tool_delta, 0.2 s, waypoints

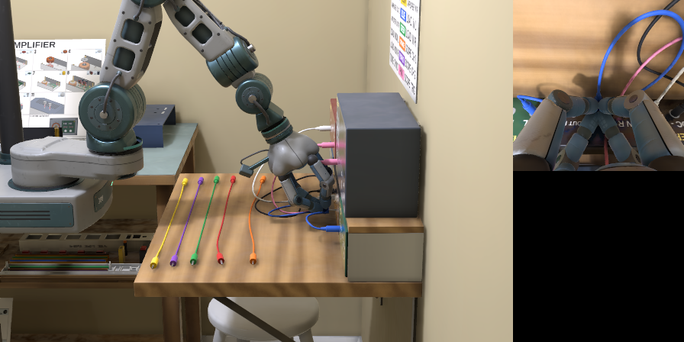R 121 557 1632, 50 87 -1, 62 -35 70, 3, tips 0 -13 155, 13 0 155, 0 9 153, -10 0 154. Base. Camera 604, 0 29 96, 100 2 0

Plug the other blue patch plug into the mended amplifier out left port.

R497503502500500500497t500508496i486500492m500490494r511500494 B500500500
